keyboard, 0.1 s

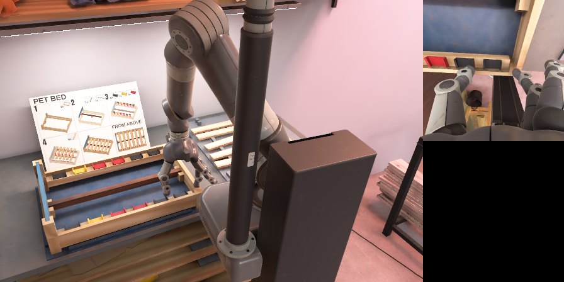R -75 811 982, 4 99 -11, 90 2 44, 85, tips 0 -55 183, 30 110 168, 0 54 184, -30 107 171. Base. Camera 919, 2 54 84, 100 -3 0

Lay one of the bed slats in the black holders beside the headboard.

> z67 index 0 -2 2 middle 0 1 0
